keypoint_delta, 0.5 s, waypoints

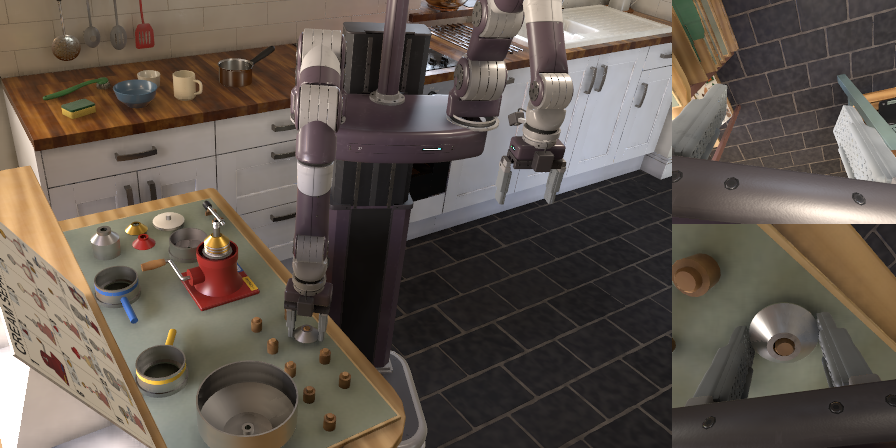R 0 981 1115, 1 100 -1, 99 -1 -14, 56. L 425 649 1178, 0 100 0, 99 0 12, 94. Base. Camera 1012, 3 53 85, 100 -6 0

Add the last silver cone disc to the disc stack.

R471420520506500498490500502 L500500500499500500499500500 B500500500
